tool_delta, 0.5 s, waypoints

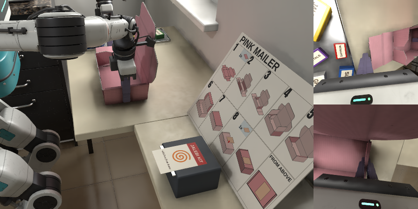R -97 584 845, -3 99 11, 25 12 -96, 9. L -194 572 1209, 11 90 -42, 23 -44 -87, 0. Base. Camera 607, 1 59 81, 100 -1 0

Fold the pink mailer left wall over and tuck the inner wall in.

R499501509488500500492 L502544490503500500500 B500500500
